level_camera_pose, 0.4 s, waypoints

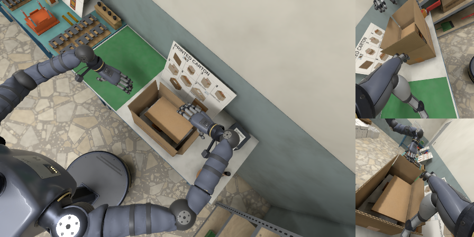R 165 844 222, -18 97 18, -70 -25 67, 96, tips 15 -36 106, 21 129 107, 4 131 108, -13 131 104, -31 125 83. L -209 933 431, -4 100 1, -93 -4 36, 96, tips 15 36 106, 21 -130 107, 4 -130 108, -13 -131 104, -31 -125 84. Base. Camera 1969, 12 95 28, 99 -13 0
R541711305482597518430475567096t500500500i500500500m500500500r500500500l500500500 L448733358496600501407496536096t500500500i500500500m500500500r500500500l500500500 B500500500

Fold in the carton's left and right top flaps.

R542712305482597519432474569096i500501500m501500500 Li500501500
